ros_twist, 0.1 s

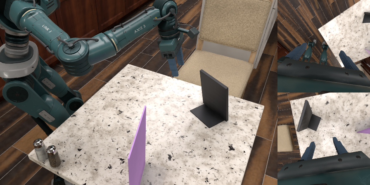R 530 -444 266, 25 -12 -96, -61 -79 -6, 60. L 449 -34 418, 0 0 -100, 0 -100 0, 110. Camera 200 -1150 769, 20 75 -62, 96 -26 -1

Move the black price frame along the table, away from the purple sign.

right_twist: {linear: {x: 0.121, y: 0.000, z: -0.015}, angular: {x: -0.06, y: -0.27, z: -0.63}}
right_gripper: {position: 0.060}
left_twist: {linear: {x: 0.000, y: 0.000, z: 0.000}, angular: {x: 0.00, y: 0.00, z: 0.00}}
left_gripper: {position: 0.110}
